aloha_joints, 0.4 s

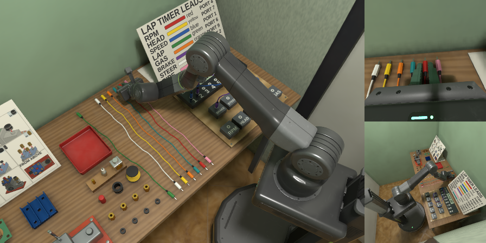R joints 9 74 66 -146 18 -26, 858 -104 15, 77 -29 -56, -35 -94 0, 13. Torso joints 497. Base. Camera 235 557 1042, 24 -50 -83, -89 -45 1
[0.149, 1.290, 1.146, -2.542, 0.310, -0.459, 0.12, 0.497, 0.000, 0.000, 0.000]

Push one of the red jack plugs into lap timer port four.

[0.148, 1.281, 1.154, -2.532, 0.309, -0.469, 0.00, 0.497, 0.000, 0.000, 0.000]
